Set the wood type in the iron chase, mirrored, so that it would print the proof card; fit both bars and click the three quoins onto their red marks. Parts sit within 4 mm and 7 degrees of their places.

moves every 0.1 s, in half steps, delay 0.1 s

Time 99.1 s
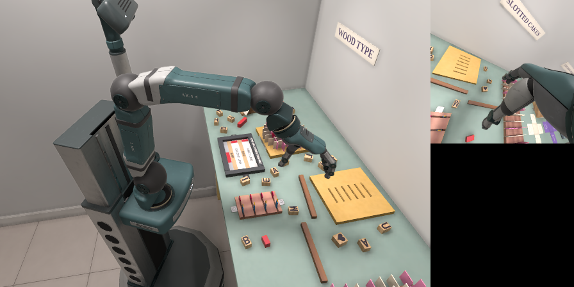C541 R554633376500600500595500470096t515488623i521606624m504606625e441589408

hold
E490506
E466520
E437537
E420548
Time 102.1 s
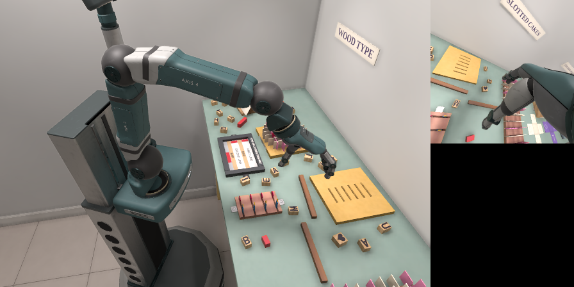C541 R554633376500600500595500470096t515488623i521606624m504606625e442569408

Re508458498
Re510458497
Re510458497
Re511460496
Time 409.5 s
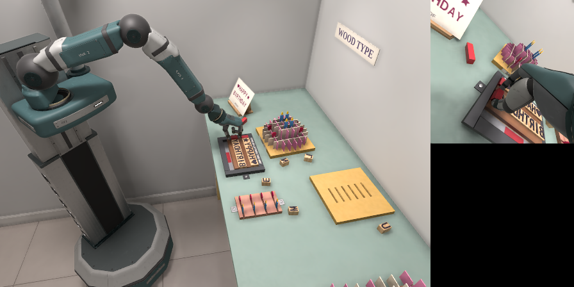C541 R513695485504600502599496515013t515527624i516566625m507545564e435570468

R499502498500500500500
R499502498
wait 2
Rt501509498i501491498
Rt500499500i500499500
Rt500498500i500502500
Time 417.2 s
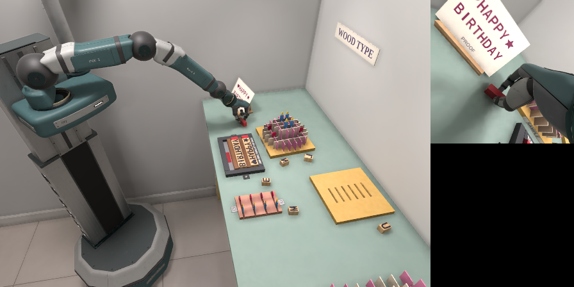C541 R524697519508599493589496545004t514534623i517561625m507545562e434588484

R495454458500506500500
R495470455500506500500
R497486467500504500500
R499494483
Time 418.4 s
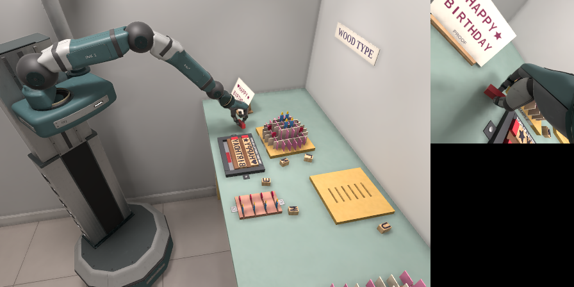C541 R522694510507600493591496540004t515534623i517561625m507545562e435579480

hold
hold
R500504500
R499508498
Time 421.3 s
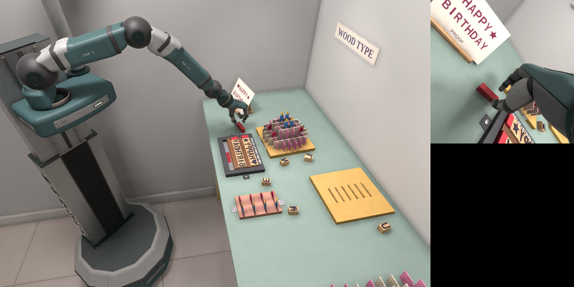C541 R521690506507600493592496539013t515527624i515567625m506543572e434575478

R506536513504504502500i500500501
R503538508503502500500t500506500i500490501
R502528503
R501514502t500506499i501492499
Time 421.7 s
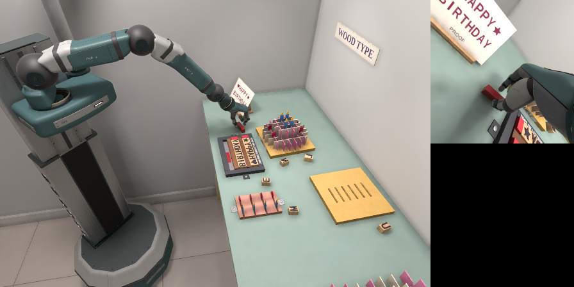C541 R522696509505600496593497536014t515527625i515567626m506543574e435582479

R498506501t500501499i501496499
Rt501508498i502491497m500500499
Rt501515496i502484495m500500497
R499496498t502520493i503480492
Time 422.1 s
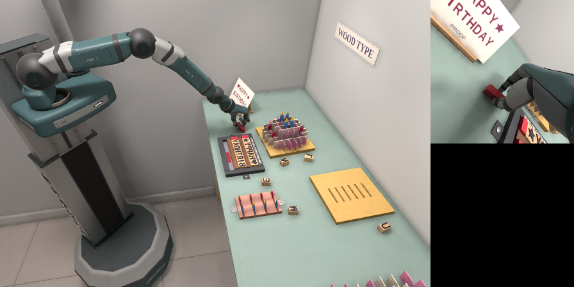C541 R522699510505600496593496536006t515531624i516559626m506544574e435584480

R499486498t502519494m500500497
R500468490500502500500m500500497
R496452475m500500497
R493454465500504500500m500500497
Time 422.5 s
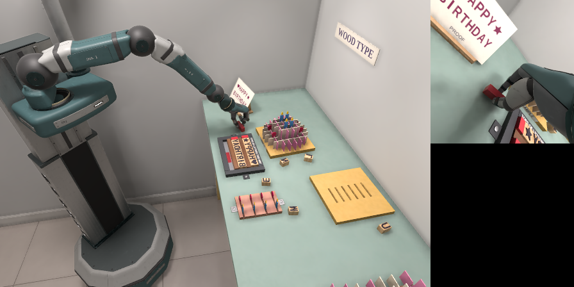C541 R522697509505600496593496536004t515532624i516558626m506544571e435581479

R493470462500504500500
R496486470500504500500m500500497
R499496486
R499498496m500500497
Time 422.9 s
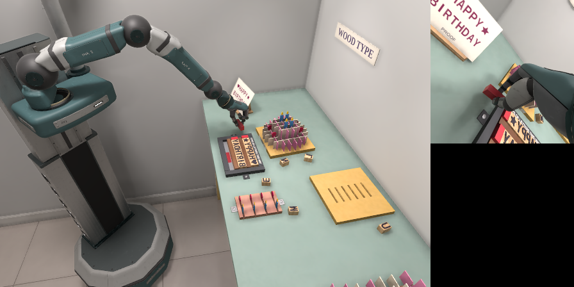C541 R521689502506600496594496533004t515532624i516558626m506544567e434572476

R499500498
Rm500501497
R499498493
R496496483498502501500
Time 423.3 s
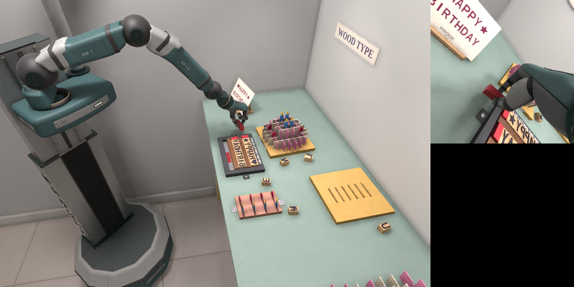C541 R521689501506600496595496532005t515532624i516558626m507544564e434572476

R490494462497504500500
R483496437499508498500
R478498421499510498500
R474498413497512500500
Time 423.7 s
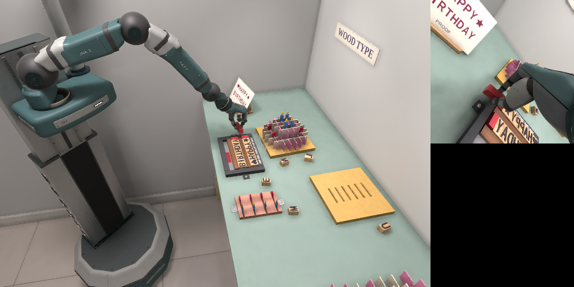C541 R519688494506600495595496530005t515532624i516558626m507545563e434569472

R471498413498512501500
R469500413498512501500
R467498414497512500500
R464500416497510500500
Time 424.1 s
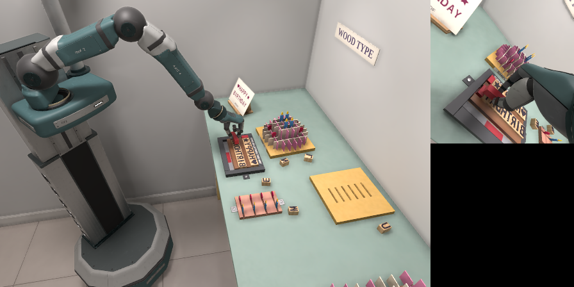C541 R513688476505600493598496521005t515532624i516558626m507545563e434563464

R468500431497510500500
R477500452498508501500
R489498473
R496500488
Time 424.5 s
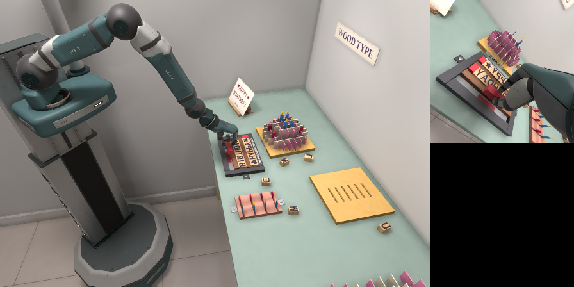C541 R506688462505600492599496514005t515532624i516558626m507545563e433559457

hold
R499500498
Rt503519494i503482493
R500502500
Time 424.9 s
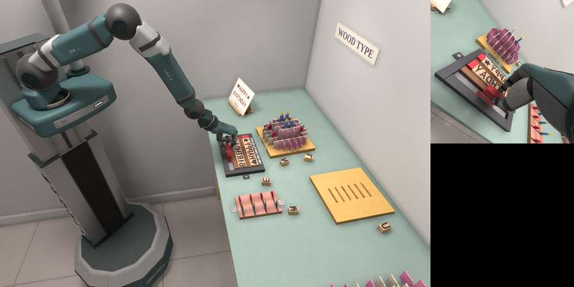C541 R506688460505599491599496514005t515532624i516558626m507545563e433559456

R500508500502502499500
R500516500
R500522500500500497500
R500524500
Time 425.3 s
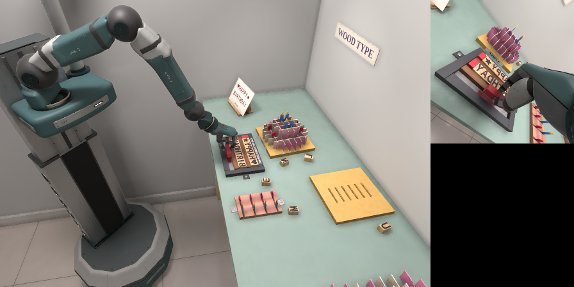C541 R506690460505600492599496513005t516532624i516558626m507545563e433560456

R498522501
R500514500
R500510500
R502508499
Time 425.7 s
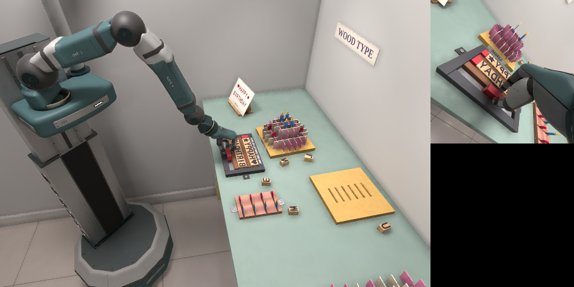C541 R506694460506599492599495513005t516532624i516558626m507545563e435564456

R502506499
R500504500
hold
hold
hold
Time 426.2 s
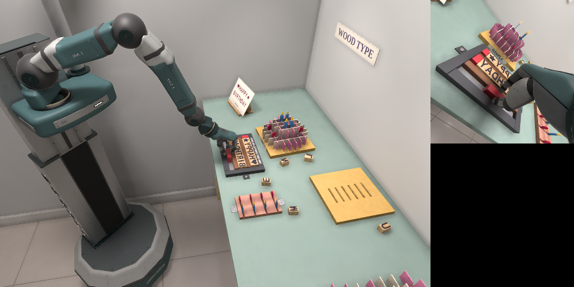C541 R506695460506599492599495513005t516532624i516558626m507545563e435565456

Rt502515495i503486495
Rt501505499i501495499
Rt500499500i500501500
Rt500497500i499503500
Rt500495500i499505500
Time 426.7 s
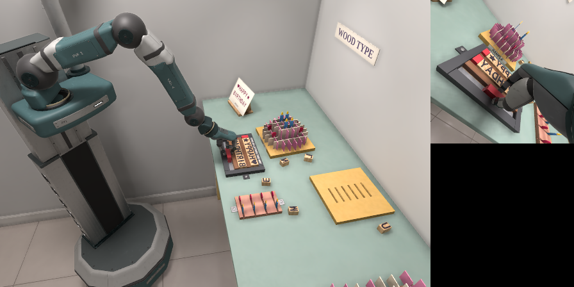C541 R506695460506599492599495513008t516530625i516559626m507545563e435565456

Rt500495499i499508499m500499505
Rt500498500i499508499m500499504
Rt499501500m500499507
R500498500i500501500m500500504
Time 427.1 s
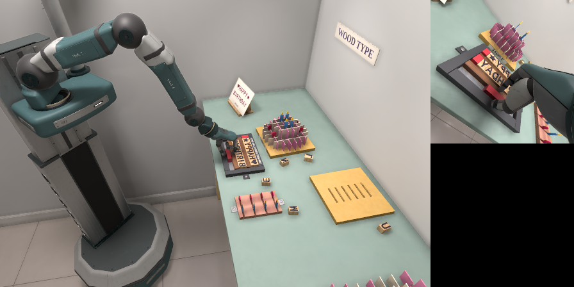C541 R506695460506599492599495513015t516525624i515566625m507544567e435565456

R503486500t500502500m500501504
R507474505m500500502
R524472527506502498500i500500501m500500502
R543476550512504498500i500499500m499500502
